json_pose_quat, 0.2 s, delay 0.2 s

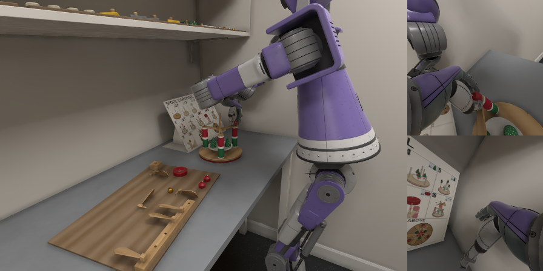R 490 -399 172, 27 -32 -91, 59 -69 42, 96, tips 15 -12 123, 21 106 124, 4 106 125, -13 107 122. L 384 -166 155, 2 -2 -100, 24 97 -1, 20, tips 17 -30 124, 24 -65 125, 5 -65 125, -10 -40 62. Base. Camera -135 899 501, 53 -78 -33, -84 -54 -4
{"right": {"position": [0.490, -0.399, 0.172], "rotation": [0.203, 0.917, 0.336, 0.072], "gripper": 0.096, "thumb": [0.015, -0.012, 0.123], "index": [0.021, 0.106, 0.124], "middle": [0.004, 0.106, 0.125], "ring": [-0.013, 0.107, 0.122]}, "left": {"position": [0.384, -0.166, 0.155], "rotation": [0.013, 0.121, 0.993, -0.009], "gripper": 0.020, "thumb": [0.017, -0.030, 0.124], "index": [0.024, -0.065, 0.125], "middle": [0.005, -0.065, 0.125], "ring": [-0.010, -0.040, 0.062]}, "base": [0.000, 0.000, 0.000]}

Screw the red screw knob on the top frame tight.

{"right": {"position": [0.490, -0.400, 0.172]}, "left": {"position": [0.384, -0.167, 0.156], "rotation": [0.015, 0.411, 0.911, -0.009], "gripper": 0.004, "thumb": [0.015, -0.046, 0.119], "index": [0.023, -0.058, 0.123], "middle": [0.006, -0.057, 0.122], "ring": [-0.010, -0.041, 0.058]}}
